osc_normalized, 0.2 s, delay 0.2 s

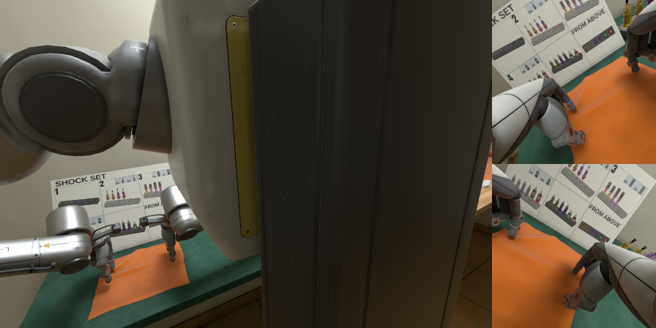R 451 152 35, -5 9 -99, 100 -3 -5, 29, tips 13 19 134, 16 81 135, 7 47 80, -11 44 71. L 455 323 34, -5 -9 -99, -100 2 5, 29, tips 13 -19 134, 16 -81 136, 7 -47 80, -11 -44 71. Base. Camera -235 195 482, 87 -43 -25, -46 -89 -6

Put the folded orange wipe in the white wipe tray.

[-0.026, 0.000, 0.004, -0.007, -0.013, -0.010, 0.47, 0.002, -0.019, 0.012, 0.000, 0.035, 0.006, 0.000, 0.000, 0.000, 0.000, 0.000, 0.000, -0.013, 0.001, -0.001, -0.001, -0.026, -0.010, 0.49, -0.005, 0.040, 0.006, -0.005, -0.066, 0.006, 0.000, 0.000, 0.019, 0.000, 0.000, 0.008, 0.000, 0.000, 0.000]
